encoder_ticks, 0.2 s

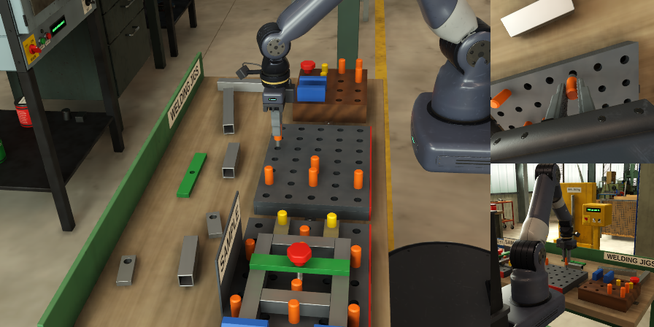R joints -16 41 87 0 51 16, 504 128 96, 0 0 -100, 0 -100 0, 18. Torso joints 526. Base. Camera 315 1428 842, 17 -82 -54, -98 -17 -6
1867,2519,3042,2052,2631,2227,18,526,0,0,2048

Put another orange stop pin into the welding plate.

1867,2529,3044,2045,2617,2231,9,526,0,0,2048
